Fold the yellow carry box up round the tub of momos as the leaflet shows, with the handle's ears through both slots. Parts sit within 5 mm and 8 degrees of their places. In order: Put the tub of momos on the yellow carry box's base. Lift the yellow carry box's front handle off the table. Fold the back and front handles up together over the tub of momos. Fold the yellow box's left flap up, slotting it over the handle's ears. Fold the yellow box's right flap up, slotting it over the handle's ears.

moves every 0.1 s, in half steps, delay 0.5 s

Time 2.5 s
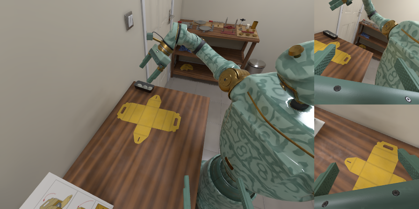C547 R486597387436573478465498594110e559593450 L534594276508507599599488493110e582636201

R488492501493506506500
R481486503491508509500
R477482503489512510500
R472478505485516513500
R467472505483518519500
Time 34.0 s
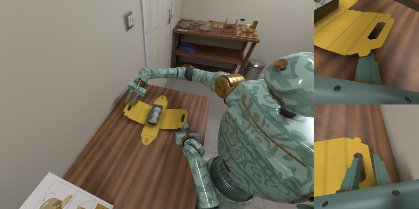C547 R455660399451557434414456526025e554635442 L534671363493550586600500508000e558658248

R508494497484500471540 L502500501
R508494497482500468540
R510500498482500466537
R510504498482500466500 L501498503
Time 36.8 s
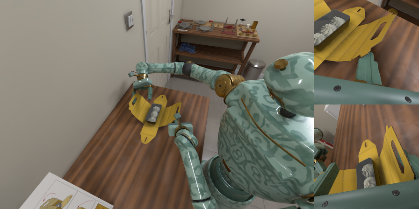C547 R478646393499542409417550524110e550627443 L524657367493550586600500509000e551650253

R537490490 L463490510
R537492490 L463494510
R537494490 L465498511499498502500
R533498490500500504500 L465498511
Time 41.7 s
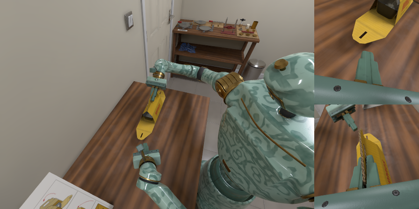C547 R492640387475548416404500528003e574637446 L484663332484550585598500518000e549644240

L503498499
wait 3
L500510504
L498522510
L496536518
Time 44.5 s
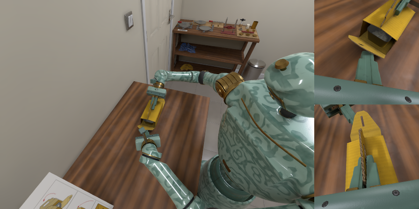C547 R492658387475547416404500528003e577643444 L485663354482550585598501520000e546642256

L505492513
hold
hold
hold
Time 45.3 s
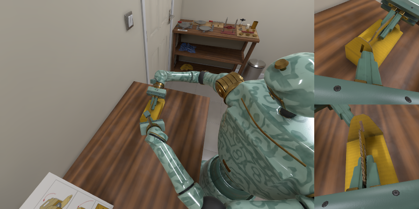C547 R492658387475547416404500528003e577643443 L489653366480550584597500523000e543637263

R500504500 L504496511
R500506500 L506494516
R499506502 L506494516
R499506502 L505496513
R499506502 L503498512
L506500516
L507502518
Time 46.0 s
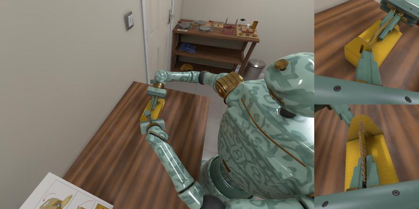C547 R492659387475547416404500528003e577643443 L489653367480550584597500523000e543638264

L506502520
L505504518
L504504515
hold
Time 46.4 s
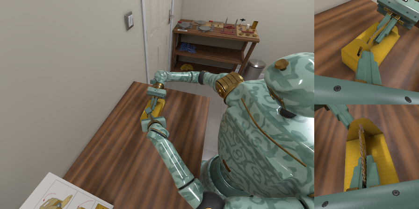C547 R492659387475547416404500528003e577643443 L490652370480550584597500523000e543637266

L502500505
L501498498
L500496496
R501504498503500499500 L499496493
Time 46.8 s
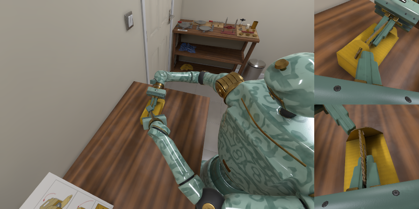C547 R492659387475547416404500528003e577643443 L491653373480550584597501523000e544637269

L499496493
hold
hold
hold
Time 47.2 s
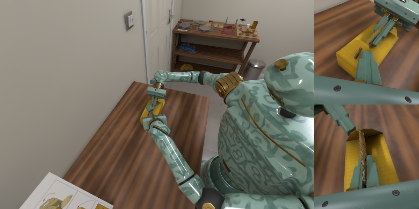C547 R492659387475547416404500528003e577643443 L491653374480550584597501523000e544637269

R501504498503500499527 L499502497
R501502498
R500502500 L498506495
R500498504 L499508493
R504494515503500499500 L500510491
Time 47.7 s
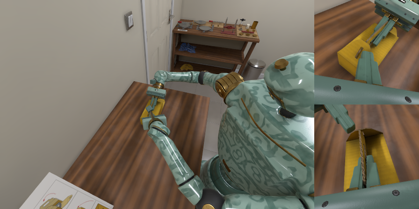C547 R492659387475547416404500528003e577643443 L491652373480550584597500523000e543637268

R509486528504500500540 L500508491500498500500
R516480549507500499540 L501508494
R522480569511500496540 L502506496
R526490579513500495534e518474513 L502506501
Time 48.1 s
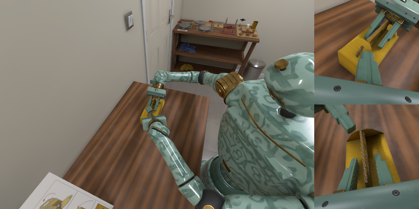C547 R492659387475548416404500528030e577643443 L491653372480550584597500523000e544638268

R526502584516500494500e519476511 L502504505
R525518581516498494500 L504504506
R524530574515498496500 L504504506
R519528556512500497500
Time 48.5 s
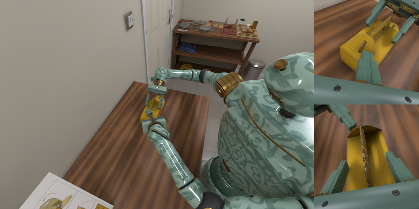C547 R494657393475550417404500529070e579641445 L490655370479550584597500524000e544639266

R513520539508500497500 L503502503
R506510520
hold
hold
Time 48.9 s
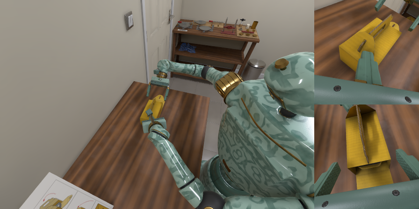C547 R499657410477559423404500528104e583635448 L491656371479550584597500524000e545639267

hold
R502512501
R502526501
R499542502
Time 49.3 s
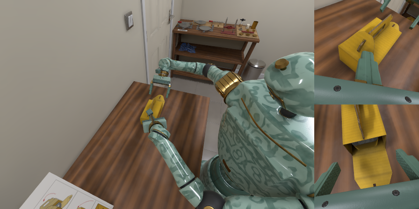C547 R501662419478564426404500528104e585633448 L491656372479550584597500524000e545639267

R499550502
R501546503502498501500
R502536501
R500522500500500500500
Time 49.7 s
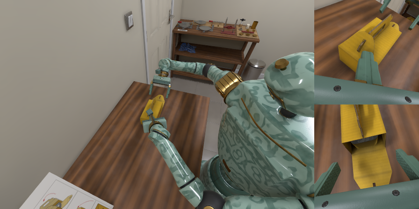C547 R501664419479564426404500528104e585633448 L491656372479550584597500524000e545639267

R501512498
R502506501500500500485
hold
L500502500
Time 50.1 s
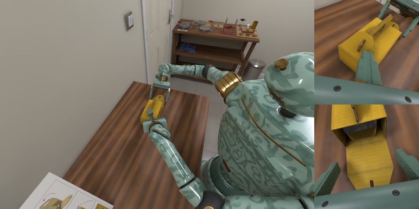C547 R501673419479564426404500527104e584635448 L491656372479550584597500524000e545639267

hold
R500506500502502501497
hold
R500506500502500501496
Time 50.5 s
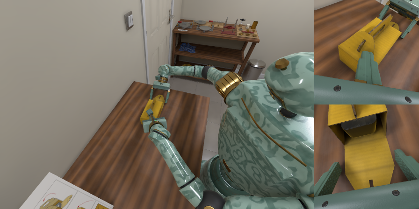C547 R501675419479563426404500527091e584635447 L491656372479550584597500524000e545639268

R498506499502500501509
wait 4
R500502500504502500500
R500496500510502498500
R499488497514500498500
R499480497519500496500
R500476496522500495500
R498476495525500494500
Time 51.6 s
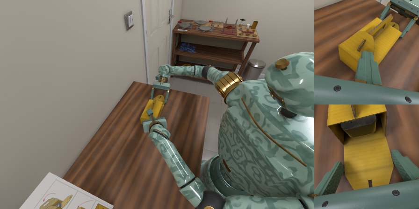C547 R501675419479564426404500527090e584636447 L491656372479550584597500524000e545640268

R497478492525500494500
R498480490525500494500
R498480490525500494500
R497480488525498494500
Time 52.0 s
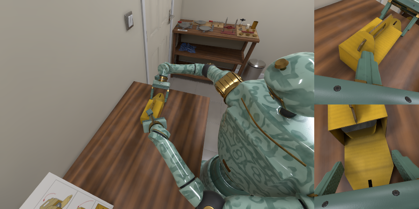C547 R501672419481573434404500528090e584633449 L491657372479550584597500524000e545640267

R496482485523498493500
R496484485523498493500
R497486483523498493500
R496488485522498495500
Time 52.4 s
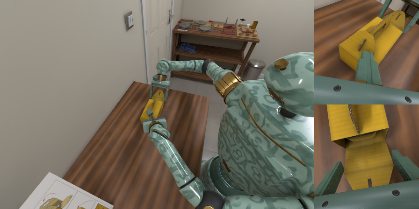C547 R501668417485585449404500528090e582627450 L491657372479550584597500524000e545639268

R498492490
R500496496500498500500
R503500503485500504500
R504504511474500508500
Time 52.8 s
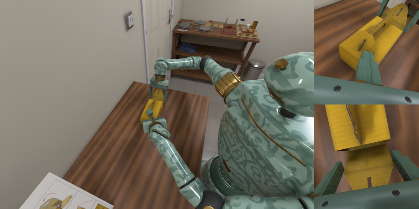C547 R500665415490593464404500528090e577621452 L491657372479550584597500524000e545639268

R507508514467500510500
R507510514465500511500
R505510513465502511500
R505510513467502510500
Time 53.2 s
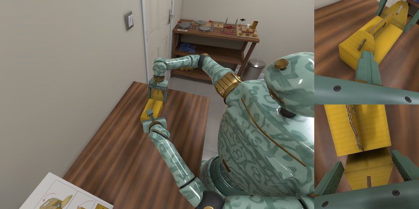C547 R499664413492595470404500527090e572618452 L491657372479550584597500524000e545639267

R504508511474502508500
R504504506482500505514
R502502501
R503500499497500501500
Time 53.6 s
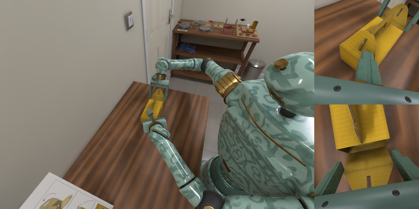C547 R500666416485584448404500527090e580625451 L491657372479550584597500524000e545640268

hold
hold
R500500500
hold
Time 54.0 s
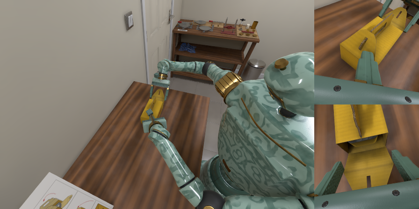C547 R501667417481573435404500527102e584630449 L491657372479550584597500524000e545640268

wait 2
R503502508496500500500 L501498503
R506506516490500502500 L502498505
R509510528482500505500 L503498508
R512514536477500507500 L502498505
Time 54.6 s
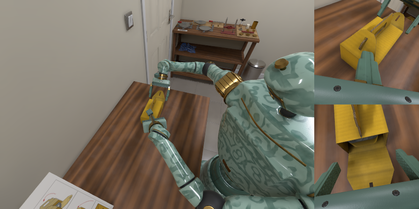C547 R501667417481573434404500528104e584631449 L491657372479550584597500524000e545639268

R514516541473500507500
R514516541473500507466 L502498501
R511512534480500506500
R508508521487502505500
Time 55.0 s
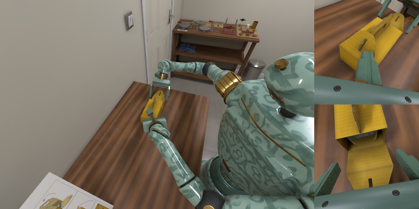C547 R501668420480569431404500527104e584631449 L491657372479550584597500524000e545639268

R504502511
R503500503
hold
R501500498500500500460
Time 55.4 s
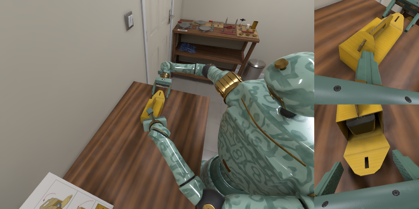C547 R504671428477554419404500528077e585634448 L491656373479550584597500524000e545639269

R500498500500500500460
R500498500500500500460
R502498501500500500477
R503500499
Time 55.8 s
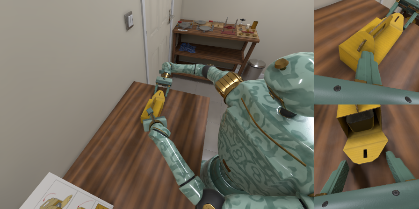C547 R504672431475550417404499529070e585634448 L491656373479550584597500524000e545639269

hold
R501498498
R499490497
R499480493
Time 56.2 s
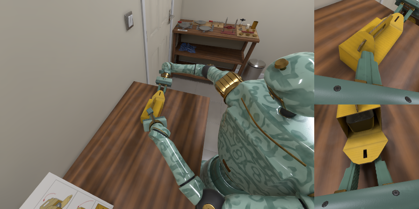C547 R504672431475550417404499529015e584634448 L491656373479550584597500524000e545639269

R497468488
R495458482
R492452474
R492454470
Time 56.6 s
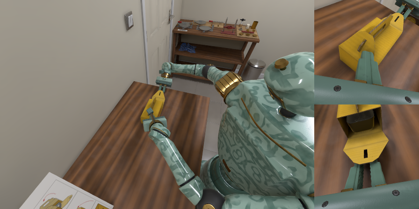C547 R504672430475550417404500529014e585634448 L491656373479550584597500524000e545639269

R489456465501500498500
R487462459503500499506
R486466457504500500500
R487472455504500500500
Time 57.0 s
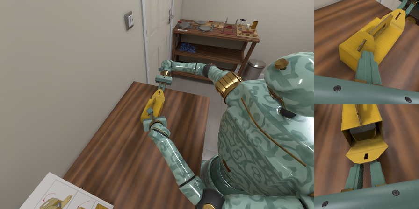C547 R504665427475550417404500529014e586633448 L491656373479550584597500524000e545639269

R486478452504500500500
R484486451505500498500
R486494457505500498500
R489498465
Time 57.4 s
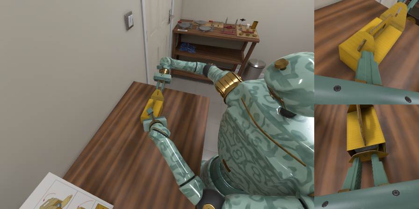C547 R501656420476552418404500528020e585633448 L491656373479550584597500524000e545639269

R494502473503500499500 L502500501
R496506481
R498504486 L503502503
R500504491 L502502505
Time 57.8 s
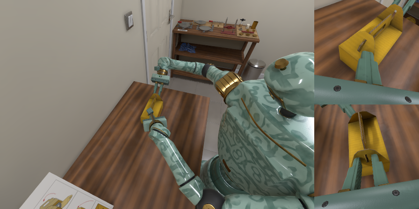C547 R498653410477556420404500528020e583633448 L491656373479550584597500524000e545639269

R501502494 L503500503
R503500499 L502498501
R504496511 L500494496
R508492521497500501500 L498490490
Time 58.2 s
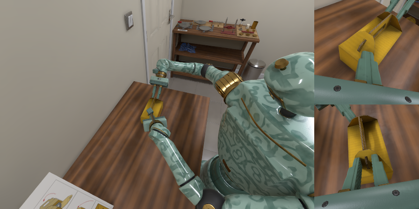C547 R497654405477557421404500528020e581633448 L491657373479550584597500524000e545639269

R509490524 L497488488
R509492519497500501500 L497490488
R504496511
hold
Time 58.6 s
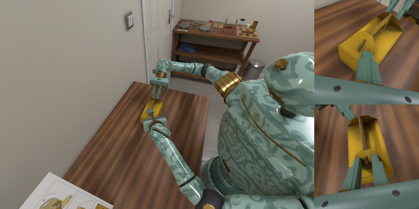C547 R497654405477557421404500528020e581633448 L491656373479550584597500524000e545639268

hold
R502500501
R501498503 L501498498
R503490508 L502488490
